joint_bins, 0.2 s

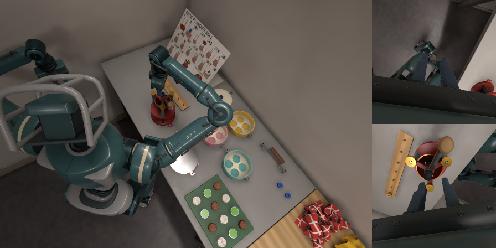R joints 129 45 -99 110 -59 98 -24, 377 -171 272, 2 0 -100, -100 2 -2, 32. L joints 119 72 -86 128 117 -108 -74, 302 281 231, 0 0 -100, 71 -70 0, 25. Torso joints 305. Base. Camera -126 -336 1020, 44 2 -90, 23 -97 9

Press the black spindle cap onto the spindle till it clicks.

138 130 133 133 140 135 135 159 128 128 128 128 128 128 128 58 128 128 128 128
